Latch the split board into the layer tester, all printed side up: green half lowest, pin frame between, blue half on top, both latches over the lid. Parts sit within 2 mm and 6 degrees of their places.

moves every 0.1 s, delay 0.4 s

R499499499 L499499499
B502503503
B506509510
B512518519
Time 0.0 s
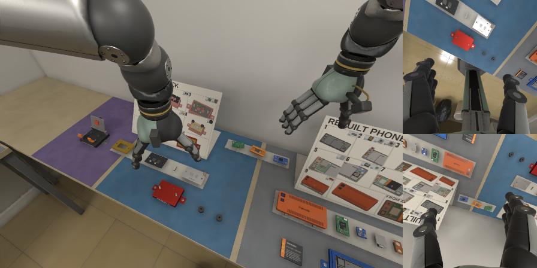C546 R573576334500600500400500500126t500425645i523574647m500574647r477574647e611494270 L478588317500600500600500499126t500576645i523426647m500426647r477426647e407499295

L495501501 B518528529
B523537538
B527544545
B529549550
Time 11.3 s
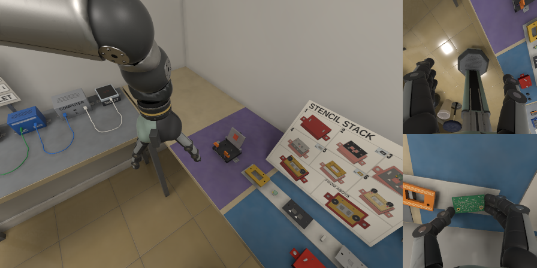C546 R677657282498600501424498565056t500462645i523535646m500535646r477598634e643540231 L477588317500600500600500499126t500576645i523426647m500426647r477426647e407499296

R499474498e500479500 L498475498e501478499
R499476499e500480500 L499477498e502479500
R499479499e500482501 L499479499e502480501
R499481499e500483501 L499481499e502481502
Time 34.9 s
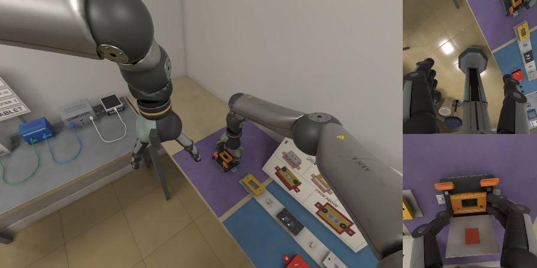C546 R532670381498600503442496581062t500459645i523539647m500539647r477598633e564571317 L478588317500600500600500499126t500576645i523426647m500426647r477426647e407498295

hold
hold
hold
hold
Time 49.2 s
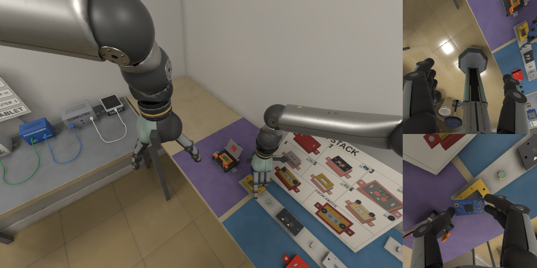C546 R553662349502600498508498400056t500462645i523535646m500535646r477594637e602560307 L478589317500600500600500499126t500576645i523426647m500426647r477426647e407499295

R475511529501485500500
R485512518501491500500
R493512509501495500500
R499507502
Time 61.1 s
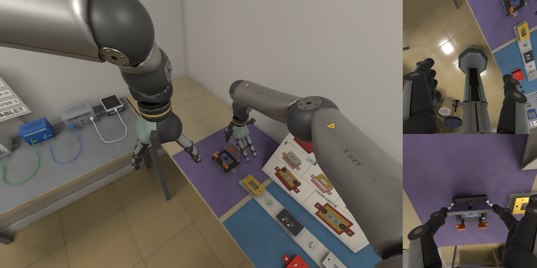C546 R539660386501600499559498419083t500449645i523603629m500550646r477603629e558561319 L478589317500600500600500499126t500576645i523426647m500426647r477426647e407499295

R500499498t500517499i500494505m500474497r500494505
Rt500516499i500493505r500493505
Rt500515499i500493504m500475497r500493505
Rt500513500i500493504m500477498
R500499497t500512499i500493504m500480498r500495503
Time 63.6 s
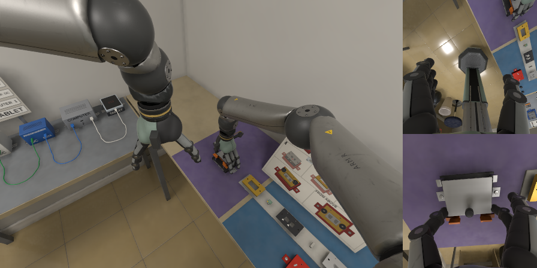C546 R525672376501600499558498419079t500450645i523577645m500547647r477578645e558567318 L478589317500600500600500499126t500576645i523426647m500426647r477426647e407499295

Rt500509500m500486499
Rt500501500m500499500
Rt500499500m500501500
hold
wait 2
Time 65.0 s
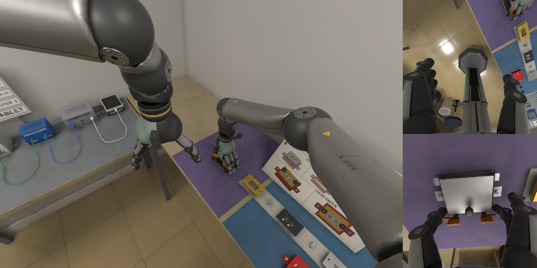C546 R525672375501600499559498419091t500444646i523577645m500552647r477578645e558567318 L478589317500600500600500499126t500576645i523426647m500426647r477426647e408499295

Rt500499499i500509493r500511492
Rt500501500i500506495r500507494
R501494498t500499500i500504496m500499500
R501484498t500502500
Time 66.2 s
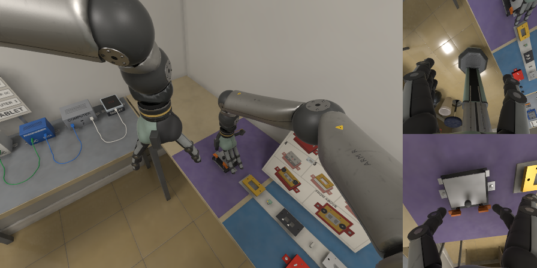C546 R525664375501600499547499412093t500443645i523598633m500553647r477600632e562563319 L478589317500600500600500499126t500576645i523426647m500426647r477426647e407499295

R501499495500513500500t500506499m500494500
R500499495500514500500t500508500m500495500
R501499495500514500500t500510500m500495500
R501499496501514500500t500505500m500498500e501498501
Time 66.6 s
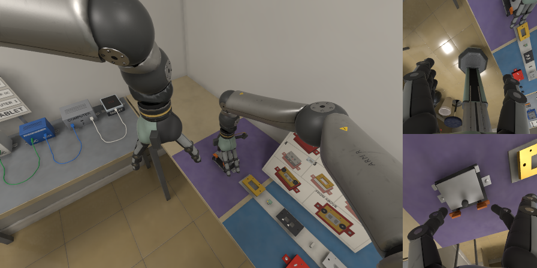C546 R525664373500600499529499404084t500447645i523598633m500549646r477602630e564564319 L478589317500600500600500499126t500576645i523426647m500426647r477426647e407499295

R501499496501514500500t500504500i500503497m500487499r500499500e501496501
R500498496500513500500t500496500i500504496m500499500r500501499
R501499495500513500500t500499500m500498500
R501499495500514500500t500503500m500498501
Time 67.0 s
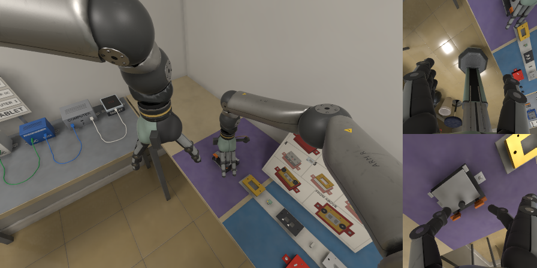C546 R526664372500600499508499400070t500455645i523598633m500542646r477602630e566565318 L478589317500600500600500499126t500576645i523426647m500426647r477426647e408499295

R501499495500514500500t500508500m500495501
R500499495500514500500t500511500m500495500e500500500
R500499495500514500500t500512500m500495500e500498500
R500498496501514500500t500510500m500494500e500496501
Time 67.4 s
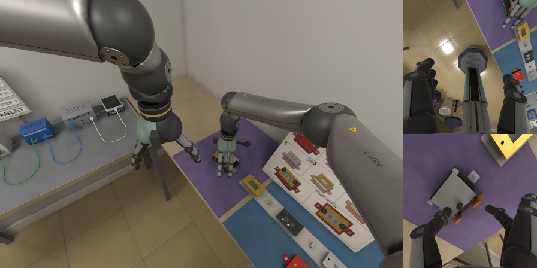C546 R526664371500600499487499401066t500455645i523598634m500538646r477600631e568565318 L478589317500600500600500499126t500576645i523426647m500426647r477426647e408499295

R501498496501514500500t500505500m500495500e501497501
R501499496500513500500t500506500m500495500
R501499495500513500500t500506500m500495500
R500499495500514500500m500495500
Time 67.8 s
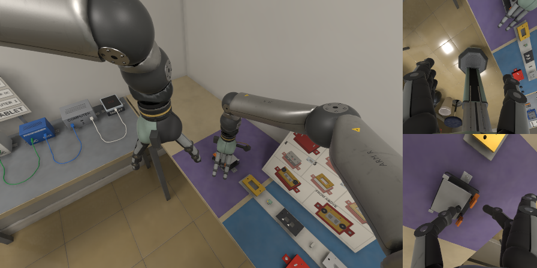C546 R526664369500600499466499406049t500466645i523598634m500532647r477601631e570565318 L478589317500600500600500499126t500576645i523426647m500426647r477426647e407499295

R500499495500514500500t500506500m500495500e498500501
R501500496500513500500t500506500m500495500
R500501497500511500500t500506500m500495500
R500506497500507500500t500506500m500495500
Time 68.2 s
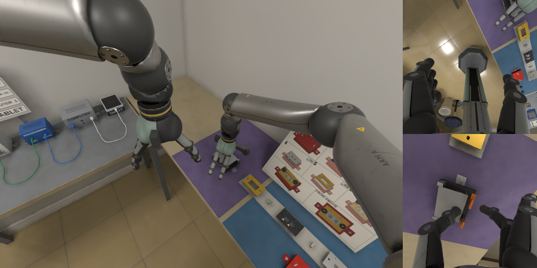C546 R526664368500600500447500415036t500472645i523598634m500526647r477601631e572564318 L478589317500600500600500499126t500576645i523426647m500426647r477426647e407499295

R500508498t500506500m500495500
R500508498500496500500t500506500m500495500
R500506498500485500500t500506500m500495500
R501503498500471500500t500503499m500496499
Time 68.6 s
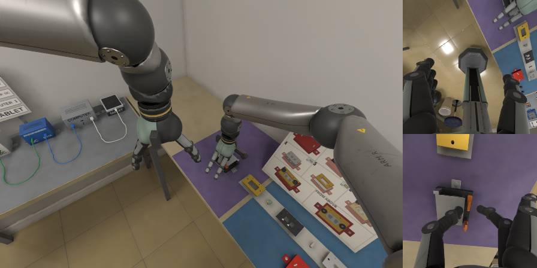C546 R526665367500600500432500427023t500479645i523598634m500519647r477601631e572566317 L478589317500600500600500499126t500576645i523426647m500426647r477426647e407499295

R500500499501459500500t500509497i500503497m500487495r500500499
R500499499501453500500t500516493i500501499m500476489r500497502
R499499499500450500500t500522488i500498502m500470482r500495504
R499499498500450500500t500519490i500496503m500478487r500495504
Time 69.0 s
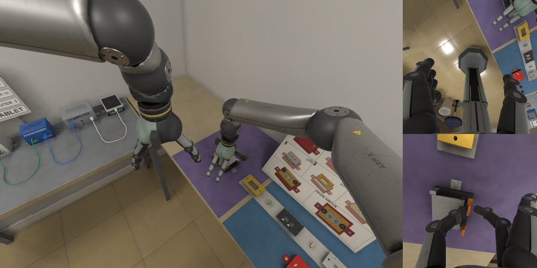C546 R526668366500600500444499417012t500485645i523598634m500515647r477601631e572566317 L478589317500600500600500499126t500576645i523426647m500426647r477426647e407499295

R499498498500450500500t500517492i500495503m500481490r500496503e491486503
R499498498500450500500t500515494i500496503m500483492r500497502
R499498498500452500500i500494504m500484492
R499498497500456501500t500514494i500494504m500484492r500499500
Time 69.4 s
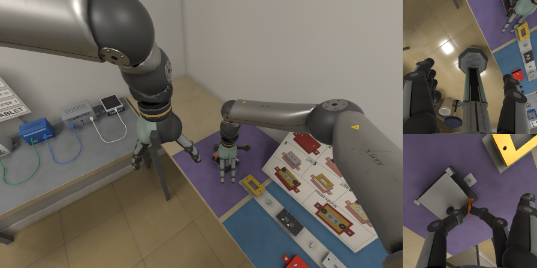C546 R526669367500600500513500401000t500489644i523595636m500506643r477594636e570562318 L478589317500600500600500499126t500576645i523426647m500426647r477426647e407499295

R499499497499459501500t500512495i500497502m500486494e495496500
R499499497499465500500t500511495i500498501m500488495r500502499
R499499497500470500500t500509496m500490496e497502500
R499500496500473500500t500508496m500492496
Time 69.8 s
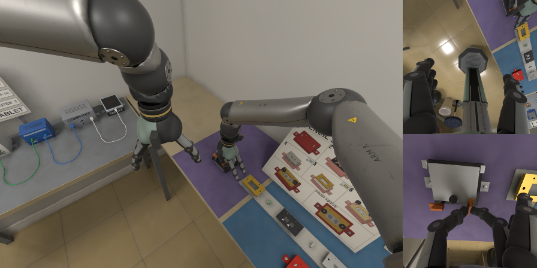C546 R526669367500600501581500441001t500488644i523588641m500507644r477587641e568555319 L478589317500600500600500499126t500576645i523426647m500426647r477426647e407499295

R499500496500480500500t500507497i500498501m500492497
R499500496500490500500t500509496m500490496
R500500497500503500500t500508496i500497501m500490496
R501500498500519500500
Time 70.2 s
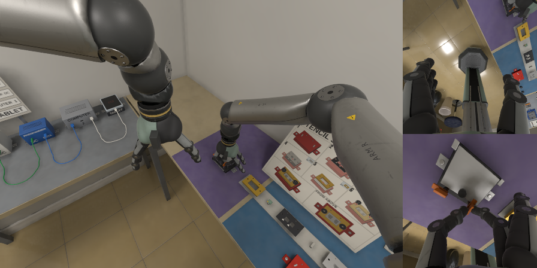C546 R526668367500600500599500484005t500487645i523586642m500510645r477587641e567554319 L478589317500600500600500499126t500576645i523426647m500426647r477426647e407499295

R502497498500528500500t500505498i500499500m500494498
R501492498500531500500t500500501i500502499m500500501r500501500
R499488501500519500500t500499501m500503501
R494489507500491500500t500498500
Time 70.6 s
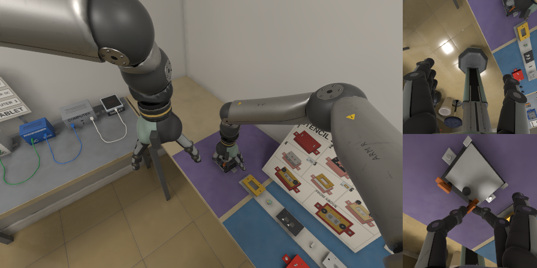C546 R526668367500600500599500485007t500486645i523583643m500511646r477588641e567554319 L478589317500600500600500499126t500576645i523426647m500426647r477426647e408499295

R489492513500468500500i500505497r500504498
R485495519500455501500i500510494r500507495e468500503
R483497523501452501500m500492498e467506500
R486501518500455500500i500509494m500496499r500505496
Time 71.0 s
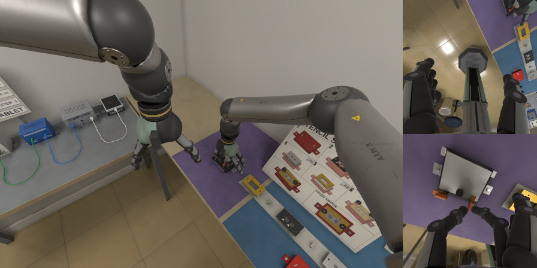C546 R525665367500600500589500455007t500486645i523584642m500511646r477588641e568555319 L478589317500600500600500499126t500576645i523426647m500426647r477426647e407499295

R490504513500466500500i500507494m500499500r500504497
R495509506501482500500i500507494r500510492
R499512501501501500500t500501500i500505495m500499500r500510492
R500507499501523500500t500505498i500505496m500493497r500507494e495520497
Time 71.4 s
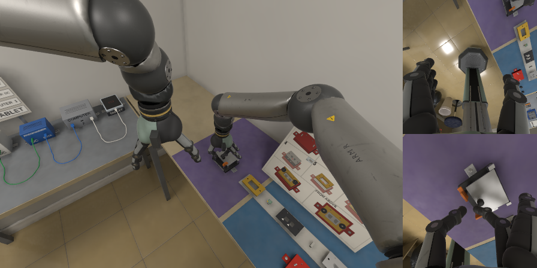C546 R519664376500600500598500519011t500485645i523593637m500513647r477592638e557555320 L478589317500600500600500499126t500576645i523426647m500426647r477426647e408499295

R500502498500539500500t500509496i500501499m500486494r500499500e497520497
R501500498500547500500t500515493i500498501m500477488r500496504
R499500497500550500500t500515493i500495504m500475486r500494505
R499499497501553500500i500495504m500476488r500495504
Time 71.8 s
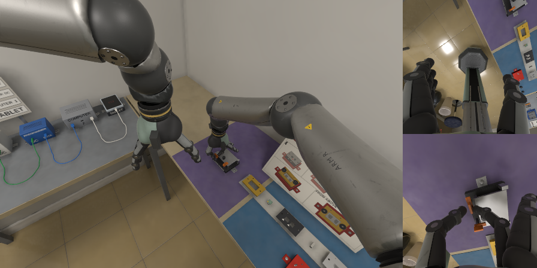C546 R517668379500600500596500527009t500486645i523598633m500513647r477600631e548560319 L478589317500600500600500499126t500576645i523426647m500426647r477426647e408499295

R500498497501552500500i500497502m500478489r500495504
R500498497500552500500t500511495i500497502m500479489r500495503
R500499497500551500500t500510495m500481490
R500499497500547500500t500509496i500497502m500483492r500497502
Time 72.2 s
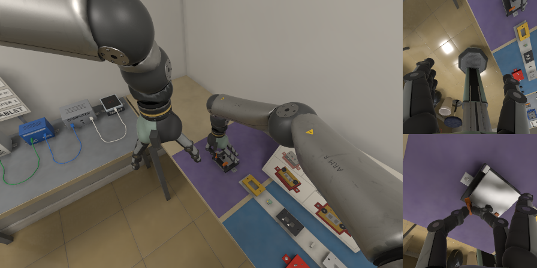C546 R517668379500600500589500454000t500491643i523592638m500508645r477594636e549565318 L478589317500600500600500499126t500576645i523426647m500426647r477426647e407499295

R500499497500542500500t500509496m500485492r500495503
R500499498501536500500t500509496m500485492r500494503
R500499498501532500500t500509497m500485493r500497502
R500499498500527500500m500486493r500497501
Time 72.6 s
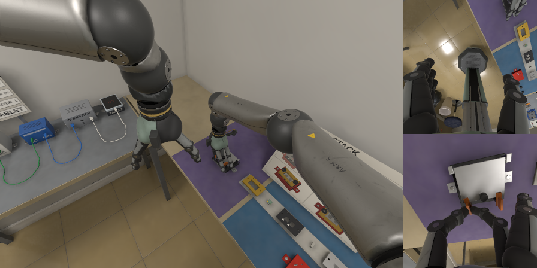C546 R517668379500600500541500409001t500490643i523590639m500508645r477589640e548569318 L478589317500600500600500499126t500576645i523426647m500426647r477426647e407499295

R501499497500520500500t500509496i500499500m500484493r500497501
hold
R501500497500503501500i500499501m500484492r500496502
Ri500496502m500483492r500496502
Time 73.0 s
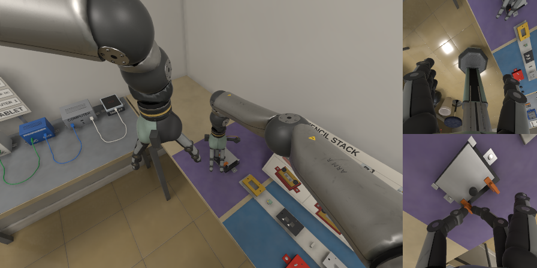C546 R517668379500600500485500401005t500488644i523588641m500510646r477584642e547571317 L478589317500600500600500499126t500576645i523426647m500426647r477426647e407499295

hold
Rt500512495i500499500m500481491
Rt500513494i500499500m500480490
R502499498500495500500t500511495i500497501m500482491
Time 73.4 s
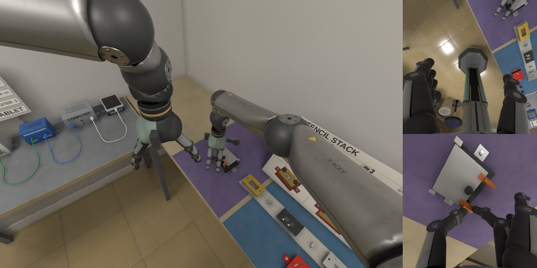C546 R517668379500600500477500403007t500487644i523587641m500511646r477580644e548572317 L478589317500600500600500499126t500576645i523426647m500426647r477426647e408499295

R502499498500483500500t500510496m500483493
R502497498501474500500t500506498i500499500m500491496
R502494498501469500500t500500501i500502499m500499500
R502488497500473500500t500499500i500503499m500502500
R501479496500486500500t500498500
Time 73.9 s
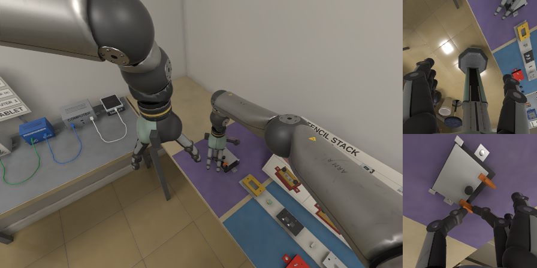C546 R517668379500600500483500401006t500487644i523581644m500511646r477578645e548571317 L478589317500600500600500499126t500576645i523426647m500426647r477426647e408499295

R501475493t500499500i500503498r500503499e513481504
R502476491t500495500i500511493m500505500r500514493e514479504
R502477491i500513491r500515491e512479502
R502478491t500493501i500513491m500507501r500512492e510481502
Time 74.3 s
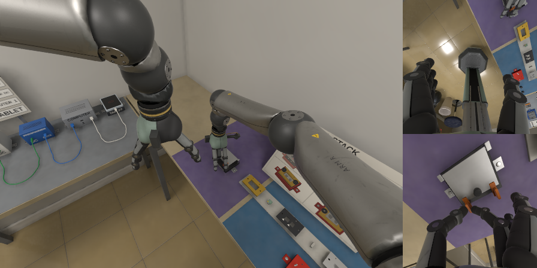C546 R517665378500600500523500403006t500487644i523583643m500510646r477578645e552567318 L478589317500600500600500499126t500576645i523426647m500426647r477426647e408499295

R502479491t500497501i500509493m500503501e509481501
R502481492t500495500i500507495m500505500r500513490e506481501
R502485493t500494500i500505496m500506500e503484501
R501492496t500495500m500505500e499494500
